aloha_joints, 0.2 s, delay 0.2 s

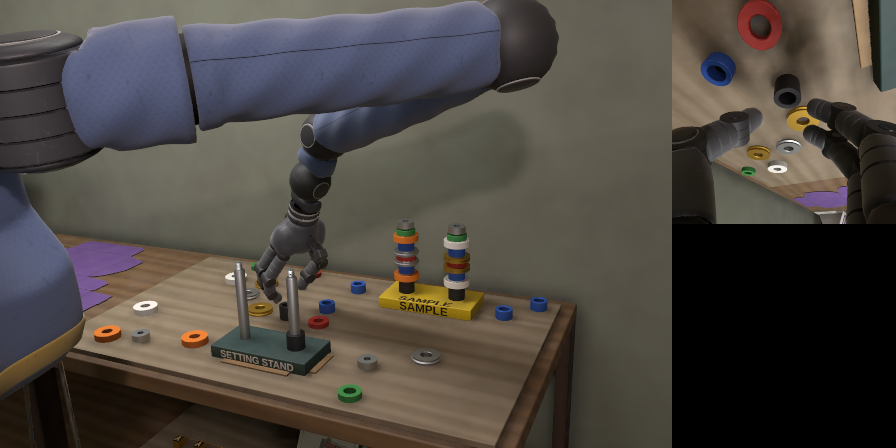R joints 98 53 -118 119 -44 -9 5, 704 -192 84, 23 35 -91, -83 56 1, 44, tips 0 -34 176, 15 33 178, -15 32 178. Torso joints 785. Base. Camera -483 -818 612, 88 38 -29, 38 -92 -5
[1.705, 0.923, -2.057, 2.071, -0.770, -0.149, 0.080, 0.29, 0.000, -0.034, 0.176, 0.015, 0.033, 0.178, -0.015, 0.032, 0.178, 0.785, 0.000, 0.000, 0.000]

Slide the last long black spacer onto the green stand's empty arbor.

[1.682, 0.922, -2.058, 2.062, -0.753, -0.168, 0.066, 0.28, 0.000, -0.033, 0.176, 0.015, 0.033, 0.177, -0.015, 0.032, 0.178, 0.785, 0.000, 0.000, 0.000]
